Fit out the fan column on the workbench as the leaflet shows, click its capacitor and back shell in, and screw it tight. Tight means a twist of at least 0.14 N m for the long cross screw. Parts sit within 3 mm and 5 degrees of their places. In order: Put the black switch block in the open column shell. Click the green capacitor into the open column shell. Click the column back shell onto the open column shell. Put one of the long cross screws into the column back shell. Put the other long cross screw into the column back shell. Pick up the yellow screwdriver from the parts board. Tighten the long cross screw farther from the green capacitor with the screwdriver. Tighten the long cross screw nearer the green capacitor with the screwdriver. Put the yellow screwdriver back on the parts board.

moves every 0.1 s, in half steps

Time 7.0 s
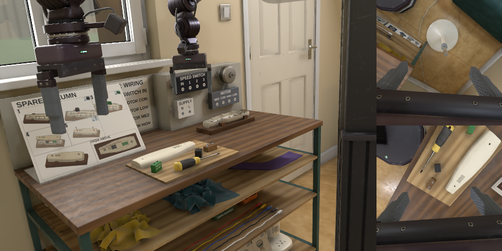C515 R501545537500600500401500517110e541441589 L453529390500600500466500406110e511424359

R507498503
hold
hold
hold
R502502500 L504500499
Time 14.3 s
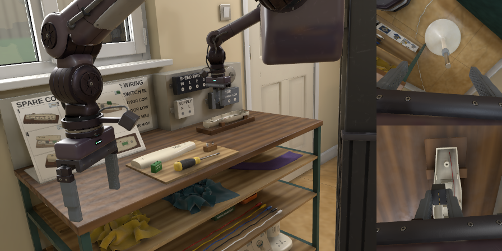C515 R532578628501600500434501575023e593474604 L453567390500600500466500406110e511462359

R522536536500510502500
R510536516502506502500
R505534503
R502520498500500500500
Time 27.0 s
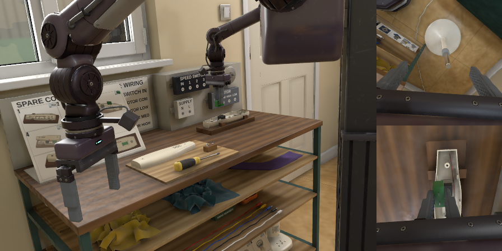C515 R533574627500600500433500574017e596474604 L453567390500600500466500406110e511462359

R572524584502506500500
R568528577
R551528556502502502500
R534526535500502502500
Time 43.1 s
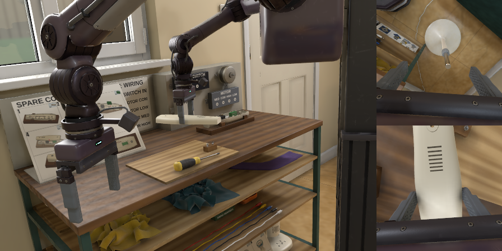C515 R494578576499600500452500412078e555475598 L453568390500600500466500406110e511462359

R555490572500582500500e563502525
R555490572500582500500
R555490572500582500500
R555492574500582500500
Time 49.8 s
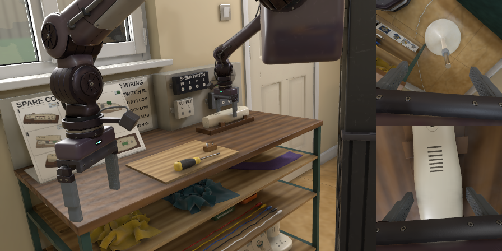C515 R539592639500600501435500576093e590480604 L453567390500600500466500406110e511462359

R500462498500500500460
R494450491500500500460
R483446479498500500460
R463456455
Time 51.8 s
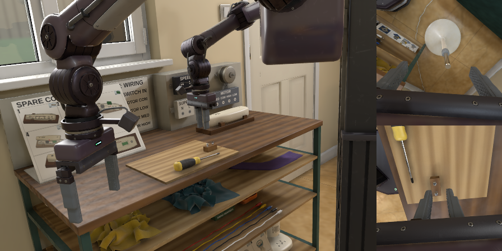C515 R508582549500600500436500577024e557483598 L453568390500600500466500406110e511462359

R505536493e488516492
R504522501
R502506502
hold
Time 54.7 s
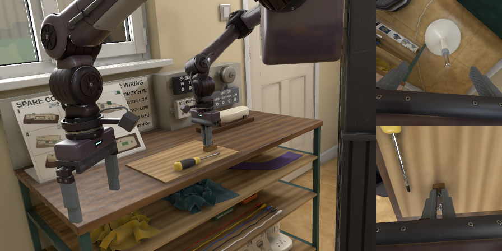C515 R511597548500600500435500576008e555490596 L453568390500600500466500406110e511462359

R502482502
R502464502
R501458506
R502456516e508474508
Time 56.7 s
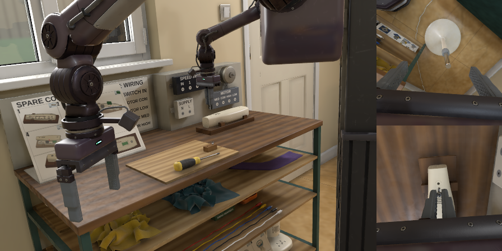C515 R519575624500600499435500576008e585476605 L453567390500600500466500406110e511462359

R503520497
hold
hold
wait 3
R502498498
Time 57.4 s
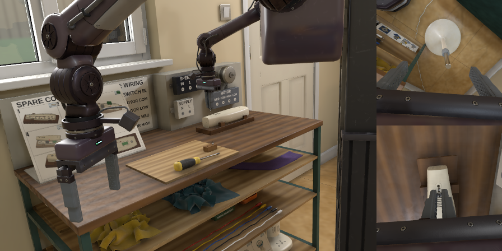C515 R520578623500600500436500576008e584477605 L453567390500600500466500406110e511462359

hold
R502498498
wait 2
R502502500502500500500
R502506500504500499500
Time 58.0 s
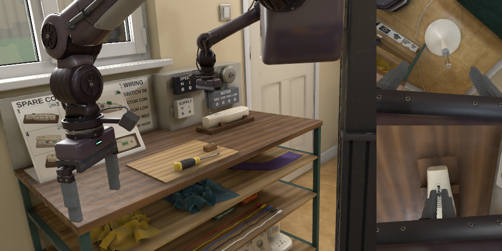C515 R520578623500600501436500577008e584477605 L453567390500600500466500406110e511462359

R503508497503500497500
R503508497
R502510500
R502510500
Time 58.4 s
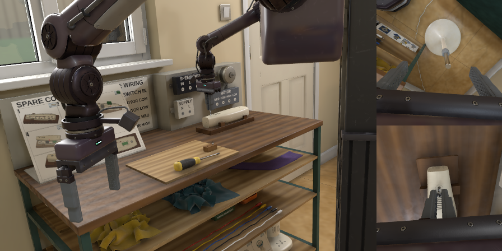C515 R520581623501600502436500576008e583477604 L453567390500600500466500406110e511462359

R502510500
R502510500
R502508500
R502508500
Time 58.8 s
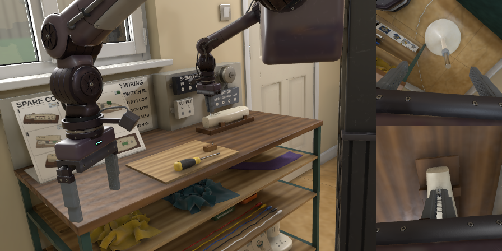C515 R520583623501600502436500577008e582478604 L453567390500600500466500406110e511462359

R502510500
R502510500
R502510500
R502510500
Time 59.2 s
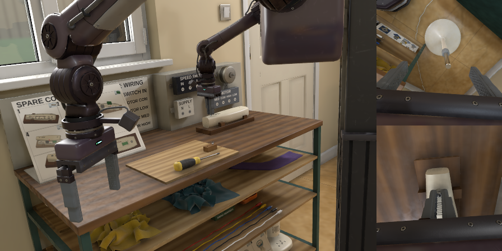C515 R520586623501600502436500576008e581479604 L453567390500600500466500406110e511462359

R502506500
R502502500
hold
hold
R502498500500500502511
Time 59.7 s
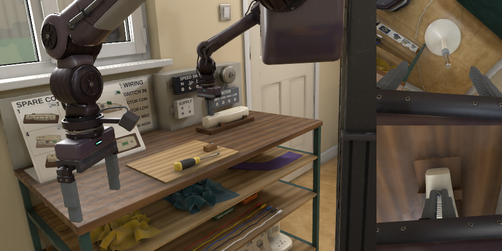C515 R520587623501600502436499576008e581479604 L453567390500600500466500406110e511462359

hold
hold
hold
hold
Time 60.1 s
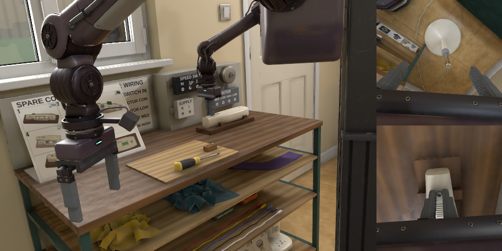C515 R520587623501600502436499576018e581479604 L453567390500600500466500406110e511462359

hold
R502492498
R502478498
R499466488500500500505
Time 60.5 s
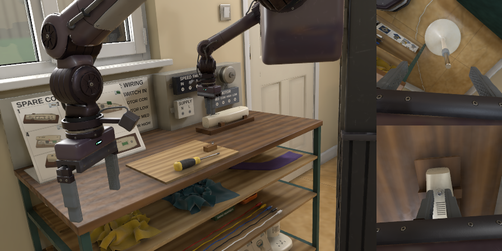C515 R520584623501600502436499577019e582479604 L453567390500600500466500406110e511462359

R495458468
R494456446
R491454420
R489456402e496488501
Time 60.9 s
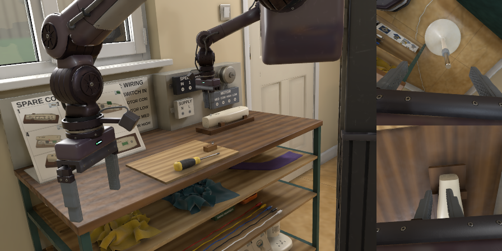C515 R518575611500600502436499576024e585476605 L453567390500600500466500406110e511462359

R489464394498500500500e488488501
R492476389
R496488388
R496500388498498500500
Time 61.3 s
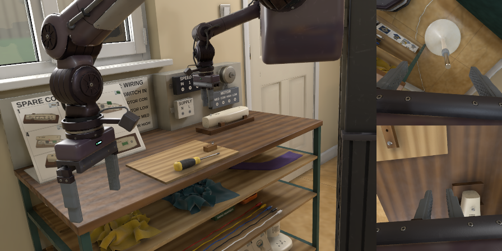C515 R516569590500600502436499577024e582475605 L453568390500600500466500406110e511462359

R498512388
R501524391e443510494
R504536397498500500500
R505542413
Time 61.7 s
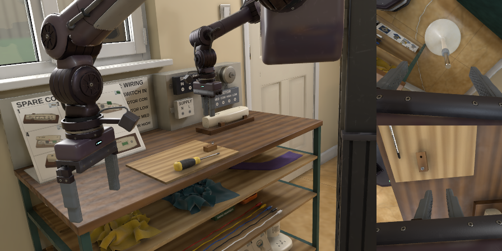C515 R515574563500600501435499576024e570478603 L453568390500600500466500406110e511462359

R506544435
R506540462
R503536485
R502526498
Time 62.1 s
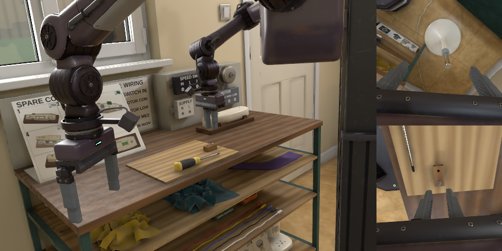C515 R516584553500600501435499576024e563484600 L453568390500600500466500406110e511462359

R502512502
hold
hold
R502500502
hold
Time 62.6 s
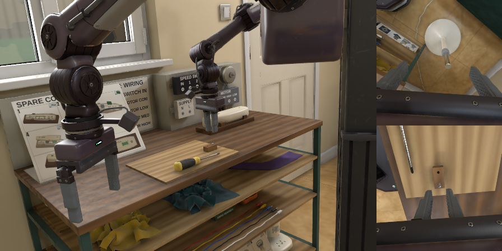C515 R516585553500600501435499576024e563484600 L453568390500600500466500406110e511462359

R502510502
R503530503498500500500
R503544503
R502548502e488518492
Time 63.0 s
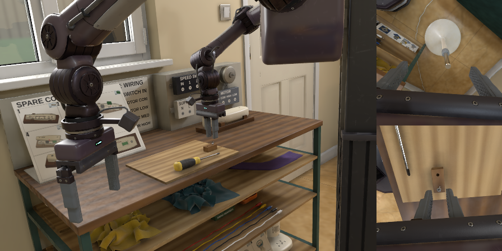C515 R516593553500600500435500576024e562487600 L453568390500600500466500406110e511462359

R502540502e489512494
R502518502
hold
R502498500500498502476
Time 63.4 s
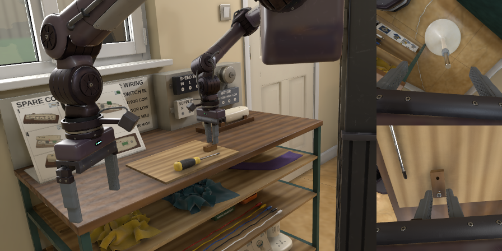C515 R516597553500600500435500576024e561489599 L453568390500600500466500406110e511462359

hold
hold
hold
hold
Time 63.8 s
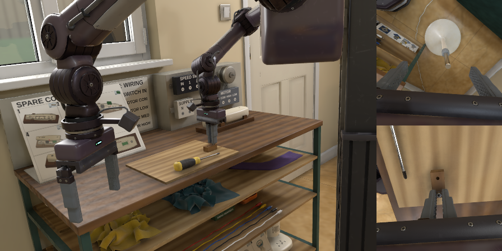C515 R516597553499600500434499575008e561489599 L453568390500600500466500406110e511462359

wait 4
R502500502
hold
hold
R503484503
R503468503
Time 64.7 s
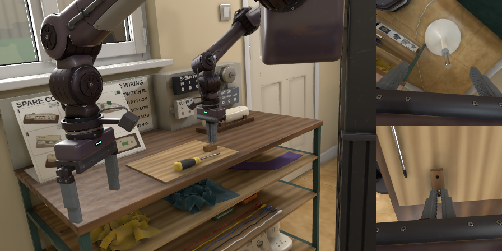C515 R516594553499600500434499575008e562488599 L453568390500600500466500406110e511462359

R499454506
R495446515500500498500
R488446546
R482450576
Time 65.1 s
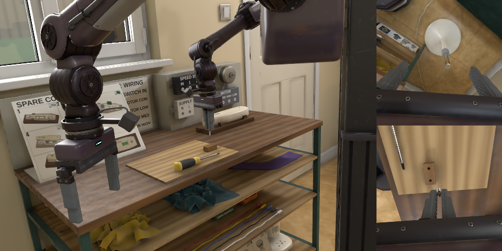C515 R514583560500600500434500575008e566483601 L453568390500600500466500406110e511462359

R491460596
R501468606e554474515
R514474610e554474511
R524478609500502500500
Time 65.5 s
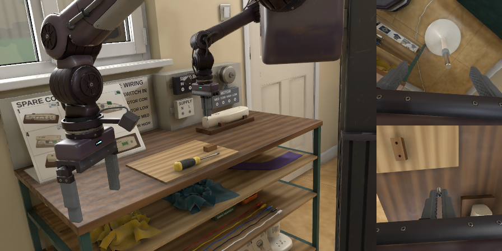C515 R514576584500600499435500576008e577477604 L453567390500600500466500406110e511462359

R532482608
R540486606
R545488603
R551490599
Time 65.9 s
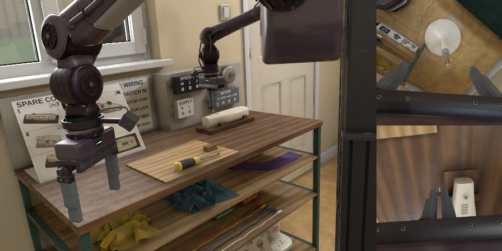C515 R523573607500600499435501576008e590476605 L453567390500600500466500406110e511462359

R557492598
R560494597
R564494594
R565494592
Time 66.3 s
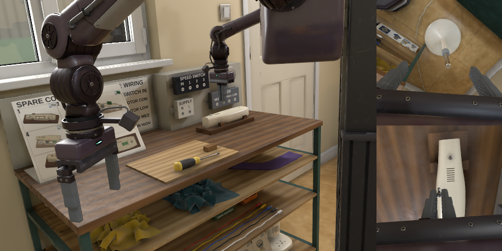C515 R537572629500600499435501576008e599475604 L453567390500600500466500406110e511462359

R569498589502502500500
R570500587
R569500581
R565502572
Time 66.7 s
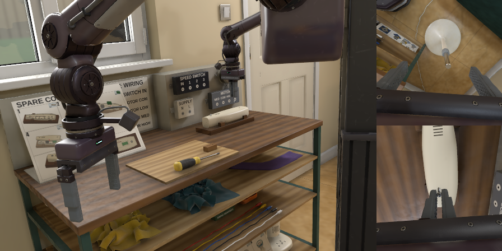C515 R552572648500600499436500577008e603475603 L453567390500600500466500406110e511462359

R550508552
R532516532
R515524513
R504528501
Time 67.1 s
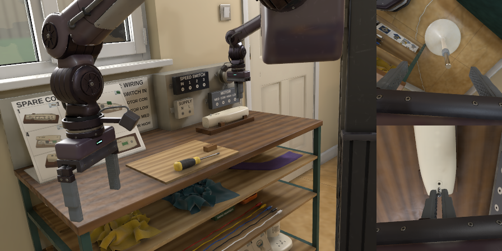C515 R558576655500600499436500576008e601476603 L453567390500600500466500406110e511462360

R502518500
R500504498
hold
hold
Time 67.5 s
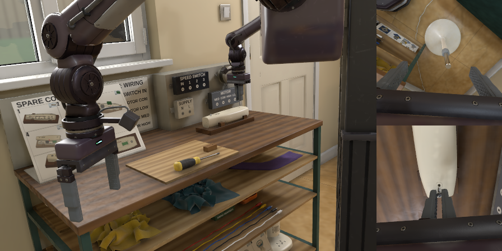C515 R558578655500600500436500577008e601477603 L453567390500600500466500406110e511462359

R502498498
hold
hold
R501498496
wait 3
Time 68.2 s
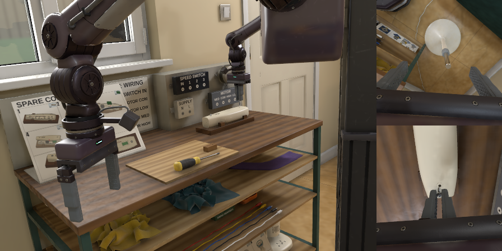C515 R558578654500600500436500577008e601476603 L453567390500600500466500406110e511462360

R502500500502500502500
R500504498504500501500
R500508498506500501500
R500510500
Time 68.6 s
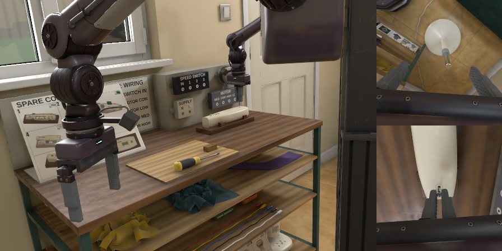C515 R557580654500600503436497576008e602476603 L453567390500600500466500406110e511462360

R502508500
R502508498
R502508498
R502508500
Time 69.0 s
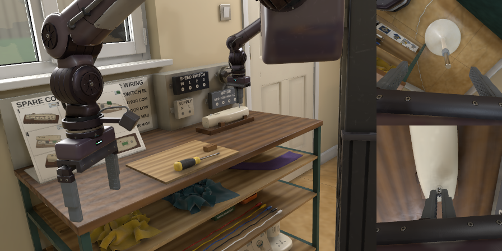C515 R557582654499600503436497576008e601477603 L453567390500600500466500406110e511462360

R502508500
R502508498
R502508498
R502508498
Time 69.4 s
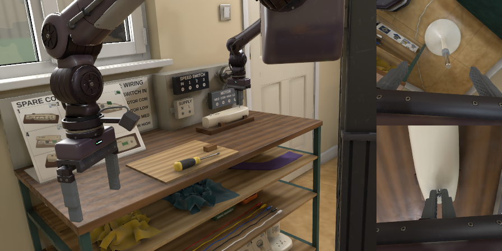C515 R557584654499600503436497576008e600477603 L453567390500600500466500406110e511462360

R500508498
R500508498
R502506500
hold
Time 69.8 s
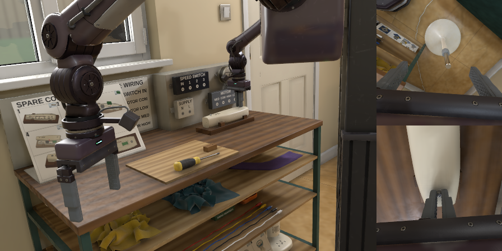C515 R557586654500600503436498576008e599478603 L453567390500600500466500406110e511462360

hold
R502498500
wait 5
R502498500500500500511
hold
hold
hold
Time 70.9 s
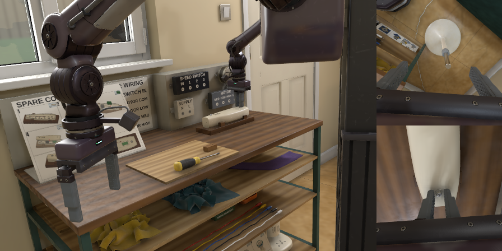C515 R557586654500600503436498576019e599478603 L453567390500600500466500406110e511462359

hold
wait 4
R502498498
R502490498e496494501 L502492498e497490503
R502476498e496480501 L502478498e497476503
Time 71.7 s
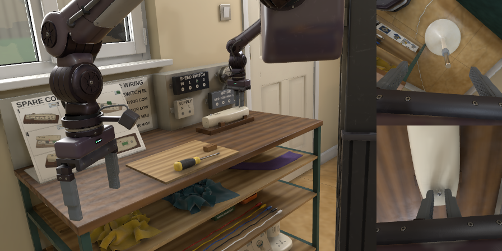C515 R557586654500600503435498576019e599477603 L453567390500600500466500406110e511461359

R502462498e496466501 L503462497e497462503
R502452500e498458500 L504450499e498454502
R504450499e500460500 L504450499e500458500
R502456498e498462500 L503456497e498460502
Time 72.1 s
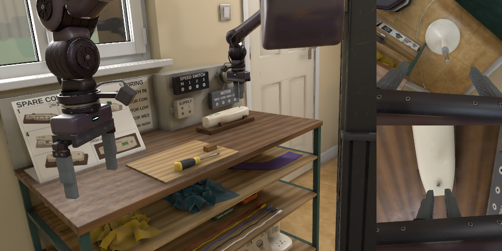C515 R558575654500600503436498576019e600469603 L453556390500600500466500406110e511453359

R502464498e494466501 L503462497e497460503
R498464498e494468501 L502464498e495462503
R503462497e496464501 L502464498e495458503
R502458500e496460501 L503460497e495454503
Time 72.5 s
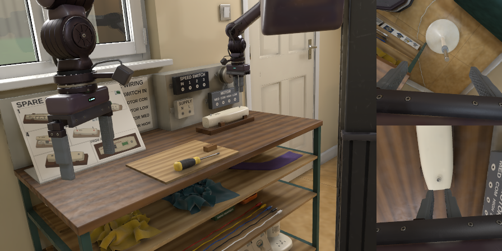C515 R557566654500600503435498576019e600461603 L453548390500600500466500406110e511445359

R502460500e494460501 L503460497e495454503
R502472498e488464503 L503472497e489456506
R502488498 L502488498e491472506
hold
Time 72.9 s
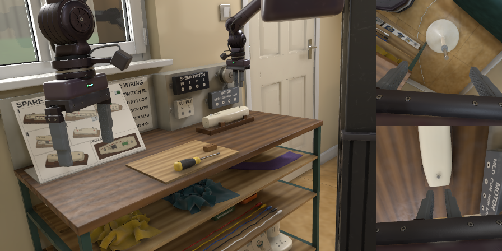C515 R558562654500600503436498576019e599453603 L453543390500600500466500406110e510437360

hold
hold
hold
R492496483496496499536
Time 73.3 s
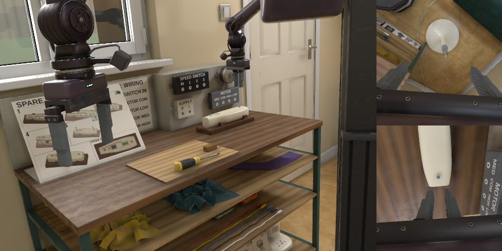C515 R557562654500600502435498576019e599454603 L453543390500600500466500406110e511437359

R478496466491488498500
R461494443487482499500
R450492423483480498500
R443488408481474498500
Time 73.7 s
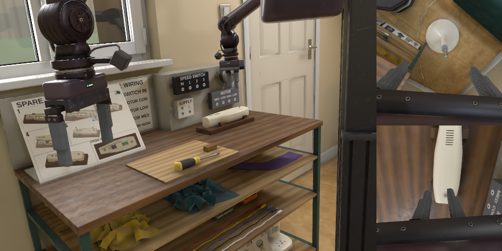C515 R548561640502600491425507566034e596454604 L453543390500600500466500406110e510437360

R437484401477470499500 L503498497
R439480399474468502500
R438476397470466503500e449498501
R440474396468464505500
